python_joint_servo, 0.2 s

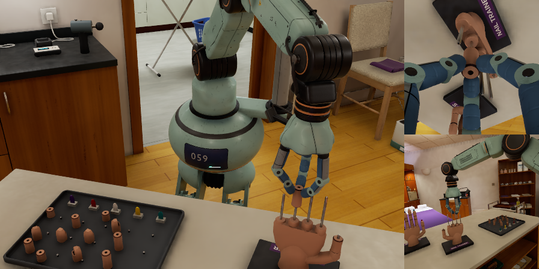R joints -30 35 64 -5 75 -81, 524 291 225, 1 -1 -100, -37 93 -1, 13, tips 0 -15 146, 12 7 146, -13 7 146. Torso joints 285. Base. Camera 1192 267 684, -85 -21 -48, -25 97 1
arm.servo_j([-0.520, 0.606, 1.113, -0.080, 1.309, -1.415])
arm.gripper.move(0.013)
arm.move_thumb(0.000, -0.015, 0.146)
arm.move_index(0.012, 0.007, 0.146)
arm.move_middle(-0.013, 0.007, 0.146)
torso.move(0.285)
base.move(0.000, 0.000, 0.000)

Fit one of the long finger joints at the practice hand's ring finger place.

arm.servo_j([-0.517, 0.618, 1.170, -0.082, 1.240, -1.411])
arm.gripper.move(0.000)
arm.move_thumb(0.000, -0.005, 0.142)
arm.move_index(-0.001, -0.001, 0.139)
arm.move_middle(-0.001, -0.001, 0.139)
